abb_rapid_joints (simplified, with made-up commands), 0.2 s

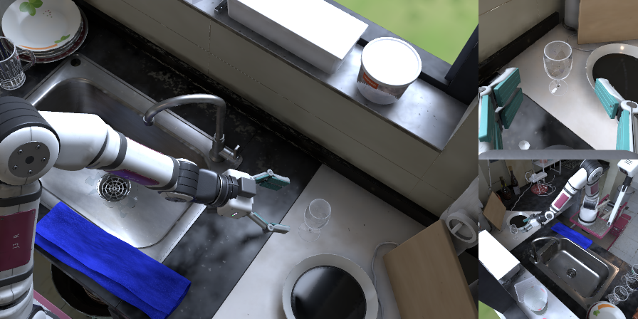R joints -21 26 -40 127 54 -24 -16, 865 -250 320, 52 -67 -53, -79 -61 -1, 90. Torso joints 213. Camera 361 -397 1438, 43 22 -88, 57 -82 7
MoveAbsJ [-21.3,26.3,-40.2,127.5,54.2,-24.2,-15.8], v10, fine, tool0;
g_MoveTo 89.8;
Set_torso [212.7];

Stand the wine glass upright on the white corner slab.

MoveAbsJ [-26.2,23.7,-44.1,128.3,60.3,-23.4,-22.2], v150, fine, tool0;
